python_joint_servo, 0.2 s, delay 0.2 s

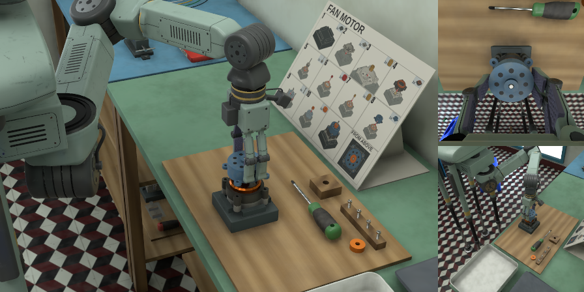R joints -69 109 71 127 63 93 -62, 571 0 135, 0 0 -100, -1 -100 0, 70. Torso joints 601. Base. Camera 122 -944 864, 32 77 -55, 92 -38 0
arm.servo_j([-1.210, 1.905, 1.235, 2.225, 1.101, 1.617, -1.078])
arm.gripper.move(0.070)
torso.move(0.601)
base.move(0.000, 0.000, 0.000)

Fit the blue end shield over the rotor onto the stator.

arm.servo_j([-1.210, 1.884, 1.283, 2.255, 1.147, 1.583, -1.087])
arm.gripper.move(0.061)
